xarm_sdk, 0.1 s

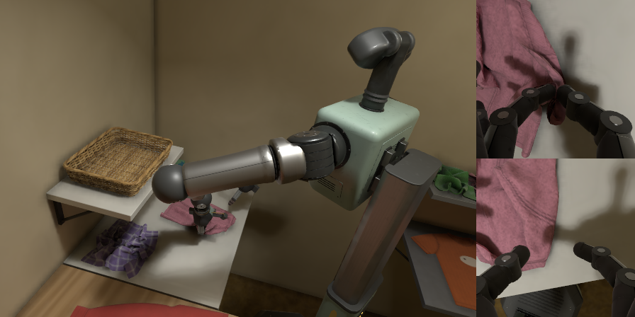R 498 2 893, 34 21 -92, 41 -91 -6, 44, tips 0 -36 145, 23 102 130, 0 26 147, -23 103 129. L 452 215 874, 18 -29 -94, -55 76 -35, 0, tips 0 10 145, 23 -79 145, 0 -7 148, -23 -83 143. Base. Camera -250 872 1833, 56 -64 -53, -69 -71 13
right.set_servo_cartesian([498.3, 1.5, 893.3, -176.3, -23.2, 22.5])
right.set_gripper_position(297)
right.move_thumb(0.0, -35.9, 145.3)
right.move_index(23.0, 102.3, 129.6)
right.move_middle(0.0, 25.9, 147.0)
right.move_ring(-23.0, 102.6, 128.8)
left.set_servo_cartesian([452.3, 214.5, 874.2, -159.8, -1.2, -144.8])
left.set_gripper_position(0)
left.move_thumb(0.0, 9.6, 145.5)
left.move_index(23.0, -78.9, 145.0)
left.move_middle(0.0, -7.1, 148.1)
left.move_ring(-23.0, -83.3, 143.5)
base.move(0.0, 0.0, 0.0)

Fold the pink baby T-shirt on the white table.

right.set_servo_cartesian([498.3, 17.5, 893.0, -176.1, -21.2, 21.6])
right.set_gripper_position(250)
right.move_thumb(0.0, -30.6, 145.2)
right.move_index(23.0, 102.1, 130.0)
right.move_middle(0.0, 21.0, 146.0)
right.move_ring(-23.0, 101.6, 129.7)
left.set_servo_cartesian([448.5, 221.7, 866.5, -158.1, 0.3, -148.5])
left.move_thumb(0.0, -21.3, 127.0)
left.move_index(23.0, -79.0, 144.9)
left.move_middle(0.0, 37.7, 114.2)
left.move_ring(-23.0, -88.0, 139.6)
